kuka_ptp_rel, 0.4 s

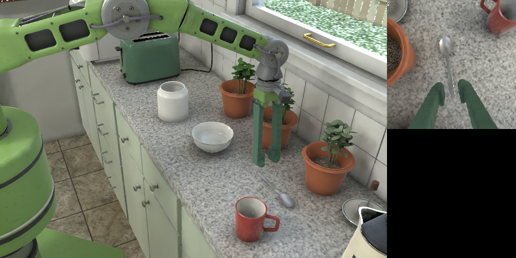R joints 61 69 45 -8 64 79, 416 -700 85, -10 -9 -99, -70 71 0, 30. Torso joints 108. Camera -518 -779 768, 80 26 -54, 32 -95 1

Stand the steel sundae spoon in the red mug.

PTP_REL {A1 -0.08, A2 4.25, A3 -2.02, A4 -0.42, A5 -2.42, A6 1.14}
